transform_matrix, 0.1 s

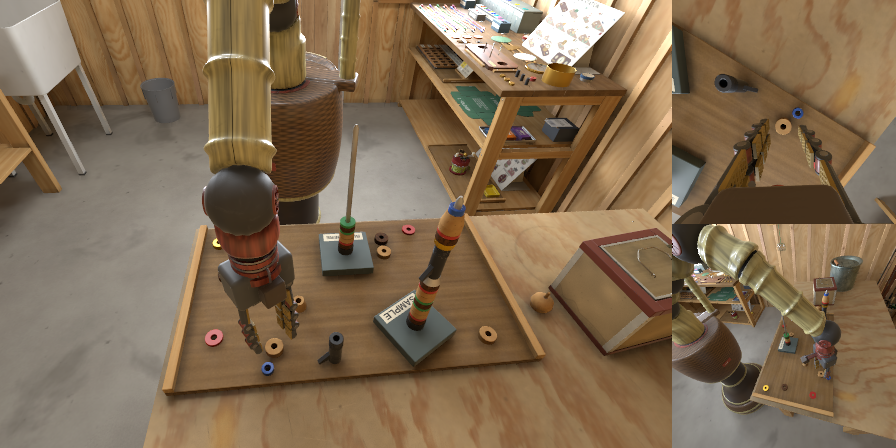R 734 193 75, 4 5 -100, 77 -64 -1, 46. Camera 1018 332 622, -72 -10 -69, -18 98 4
matrix: 0.641 0.767 0.037 0.734 0.765 -0.642 0.052 0.193 0.063 -0.005 -0.998 0.075; gripper: 0.046

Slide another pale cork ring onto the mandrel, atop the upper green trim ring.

matrix: 0.641 0.767 0.037 0.732 0.765 -0.642 0.052 0.193 0.064 -0.006 -0.998 0.067
